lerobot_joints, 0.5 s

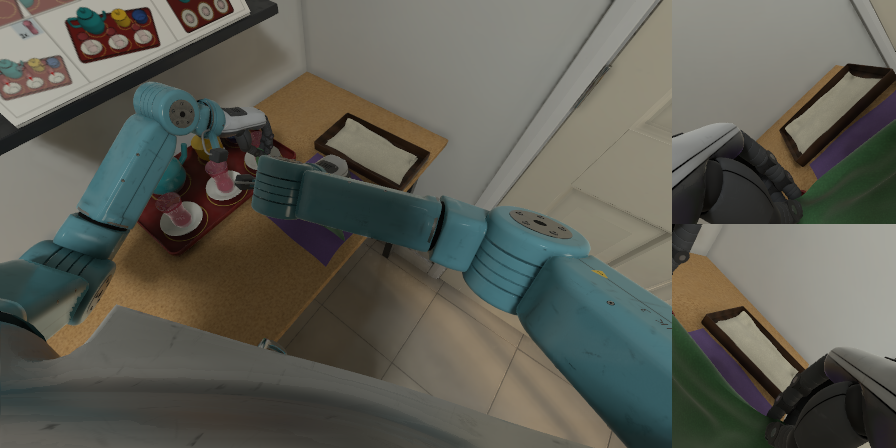R joints 64 -15 -87 77 14 -104 100, 452 119 146, 14 -4 -99, 95 -29 14, 0, tips 16 44 122, 21 56 124, 4 55 123. L joints 23 34 -7 101 45 -69 -10, 534 299 146, 13 -5 -99, -91 39 -14, 0, tips 15 -42 122, 21 -55 125, 4 -54 124. Torso joints 366. Base. Head 15 58. Camera 116 18 608, 51 14 -85, 26 -97 0
{"right_j1.pos": 64.4, "right_j2.pos": -14.8, "right_j3.pos": -87.0, "right_j4.pos": 76.7, "right_j5.pos": 14.2, "right_j6.pos": -104.1, "right_j7.pos": 99.8, "right_grip.pos": 0, "right_thumb_x.pos": 15.9, "right_thumb_y.pos": 43.6, "right_thumb_z.pos": 121.7, "right_index_x.pos": 21.4, "right_index_y.pos": 56.2, "right_index_z.pos": 124.4, "right_middle_x.pos": 4.1, "right_middle_y.pos": 55.4, "right_middle_z.pos": 123.4, "left_j1.pos": 23.1, "left_j2.pos": 34.0, "left_j3.pos": -7.1, "left_j4.pos": 101.1, "left_j5.pos": 45.2, "left_j6.pos": -68.6, "left_j7.pos": -9.8, "left_grip.pos": 0, "left_thumb_x.pos": 14.8, "left_thumb_y.pos": -42.5, "left_thumb_z.pos": 122.1, "left_index_x.pos": 20.6, "left_index_y.pos": -55.4, "left_index_z.pos": 124.6, "left_middle_x.pos": 4.3, "left_middle_y.pos": -54.4, "left_middle_z.pos": 124.1, "t1.pos": 366.2, "forward.pos": 0.0, "left.pos": 0.0, "turn_left.pos": 0.0, "pan.pos": 15.1, "tilt.pos": 58.0}

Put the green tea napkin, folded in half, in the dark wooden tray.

{"right_j1.pos": 64.3, "right_j2.pos": -14.8, "right_j3.pos": -87.1, "right_j4.pos": 76.8, "right_j5.pos": 14.2, "right_j6.pos": -104.2, "right_j7.pos": 99.9, "right_grip.pos": 0, "right_thumb_x.pos": 16.7, "right_thumb_y.pos": 49.6, "right_thumb_z.pos": 119.4, "right_index_x.pos": 20.1, "right_index_y.pos": 49.7, "right_index_z.pos": 121.7, "right_middle_x.pos": 4.1, "right_middle_y.pos": 55.5, "right_middle_z.pos": 123.4, "left_j1.pos": 23.0, "left_j2.pos": 34.0, "left_j3.pos": -6.9, "left_j4.pos": 101.3, "left_j5.pos": 45.3, "left_j6.pos": -68.6, "left_j7.pos": -9.7, "left_grip.pos": 0, "left_thumb_x.pos": 16.3, "left_thumb_y.pos": -50.6, "left_thumb_z.pos": 119.1, "left_index_x.pos": 20.1, "left_index_y.pos": -47.9, "left_index_z.pos": 121.6, "left_middle_x.pos": 4.8, "left_middle_y.pos": -51.7, "left_middle_z.pos": 122.5, "t1.pos": 366.2, "forward.pos": 123.8, "left.pos": -47.4, "turn_left.pos": -0.1, "pan.pos": 15.1, "tilt.pos": 58.0}
